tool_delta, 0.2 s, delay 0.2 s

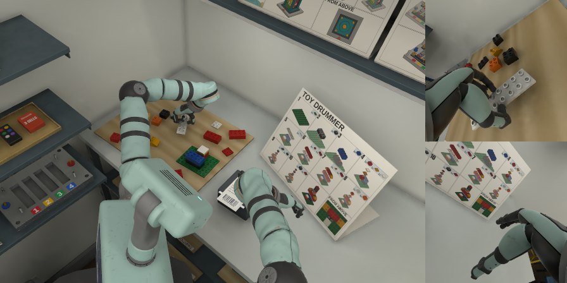R 195 954 620, 0 100 0, 98 0 22, 81, tips 13 -10 103, 18 89 104, 3 90 105. L -103 1101 1131, 1 100 0, 99 -1 -10, 16, tips 14 -18 91, 15 -58 91, 6 -36 56. Base. Camera 1140, 1 73 69, 100 -1 0

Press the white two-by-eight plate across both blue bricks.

R500500500 L452519487501500467486t500495498i501507498m500500497 B500500500
